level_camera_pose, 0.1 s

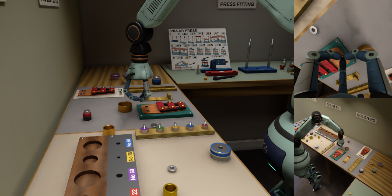R -27 318 863, -1 100 0, -53 0 85, 9, tips 0 -13 131, 11 6 131, -10 5 131. Base. Camera 379, 0 33 94, 100 0 0
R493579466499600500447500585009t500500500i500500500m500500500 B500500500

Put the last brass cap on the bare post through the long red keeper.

R502580475500600500449500586000t500505497i491495494m509496494
